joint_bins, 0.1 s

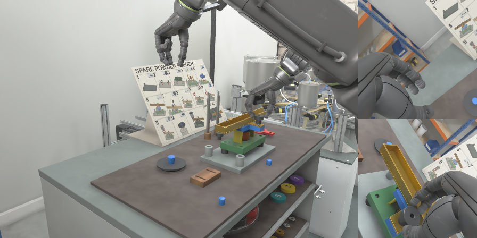R joints 116 57 -118 138 59 -54 65, 427 -124 149, 4 1 -100, 88 47 4, 26, tips 12 20 104, 19 61 106, 4 57 105, -8 34 49, -18 35 43. L joints 135 40 -113 105 91 -71 64, 534 139 320, 0 0 -100, -100 0 0, 25, tips 13 -21 105, 20 -58 105, 5 -58 105, -8 -34 56, -18 -33 50. Torso joints 717. Base. Camera 29 688 397, 64 -71 -29, -75 -67 0

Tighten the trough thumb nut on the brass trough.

126 128 129 115 177 137 55 99 128 128 128 128 128 128 128 128 128 128 128 128 128 129 127 128 128 128 128 128 128 128 79 128 128 128 128 128 128 128 128 128 128 128 128 128 128 128 128 128 128 128
